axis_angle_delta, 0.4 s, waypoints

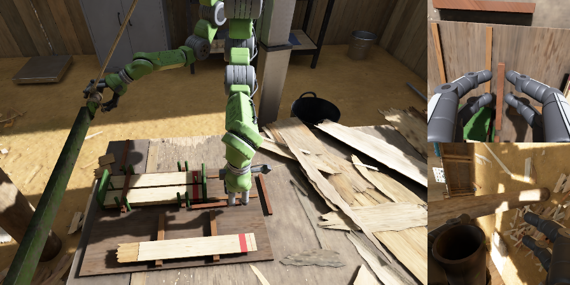R 611 -14 818, 87 4 -50, -50 -2 -87, 73, tips 18 -46 147, 18 42 146, -18 42 146, -18 -45 146. L 220 577 782, -1 -10 -100, 18 98 -10, 18, tips 18 17 146, 18 -17 146, -18 -17 146, -18 17 146. Base. Camera 413 994 1438, -21 -69 -69, -95 30 0

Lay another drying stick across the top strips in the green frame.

right position: 0.0 -0.1 -0.6; rotation: -0.51 0.52 -0.68 0.9; gripper: 7.2; thumb: 0.0 0.1 0.0; index: 0.0 0.0 0.0; middle: 0.0 0.0 0.0; ring: 0.0 0.2 0.0
left position: -0.1 0.1 -0.6; rotation: 0.97 0.14 -0.21 0.4; gripper: 1.8; thumb: 0.0 0.0 0.0; index: 0.0 0.1 0.0; middle: 0.0 0.0 0.0; ring: 0.0 0.0 0.0
base: -0.1 0.0 0.0
